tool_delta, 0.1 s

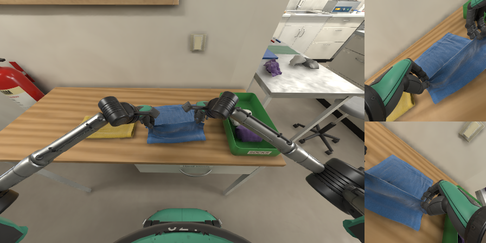R 70 414 366, -12 99 3, -9 -5 99, 0, tips 16 43 123, 21 59 126, 5 56 125, -12 51 121, -28 53 109. L -135 414 341, 11 99 3, -10 4 -99, 2, tips 14 -40 124, 17 -57 126, 3 -57 126, -13 -50 122, -27 -52 109. Base. Head 0 43. Camera 1316, 0 75 66, 100 0 0

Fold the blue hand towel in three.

R501481490505500501500t502522490i499482493m500494497r500500500l500500500 L504521491494500498498t505473487i502519492m501510496r500500500l500500500 B500500500
